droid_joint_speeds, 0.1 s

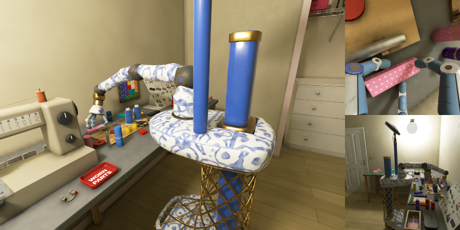R joints 12 82 35 41 -12 66 -39, 677 102 19, -8 41 -91, 77 60 21, 59, tips 0 -37 138, 32 19 139, -33 19 139. Torso joints 583. Base. Camera -261 672 437, 49 -80 -34, -86 -51 -4

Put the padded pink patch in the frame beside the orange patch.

[0.01, -0.01, 0.00, 0.02, 0.00, -0.01, 0.00, 0.59, 0.000, 0.000, 0.000, 0.000, 0.000, 0.000, 0.000, 0.000, 0.000, 0.000, 0.000, 0.000, 0.00]
